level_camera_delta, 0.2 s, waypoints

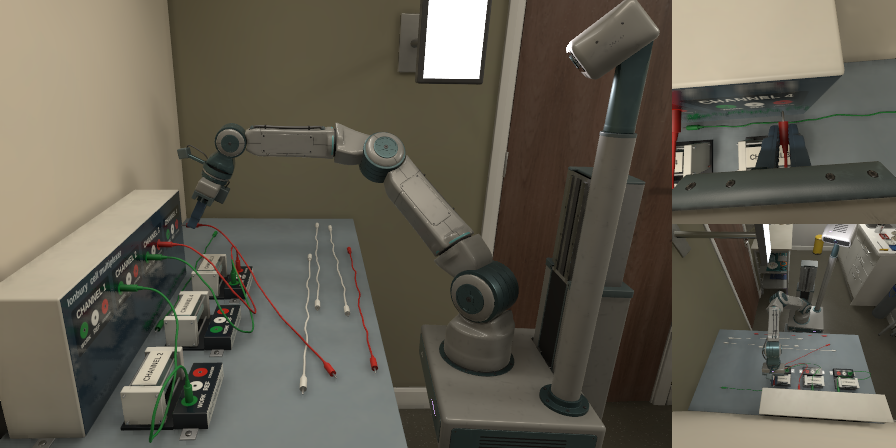R -340 368 1094, -46 89 -1, -5 -1 100, 11. Base. Camera 530, 1 32 95, 100 -2 0

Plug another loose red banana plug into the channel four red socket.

R496497500500500500489 B500500500
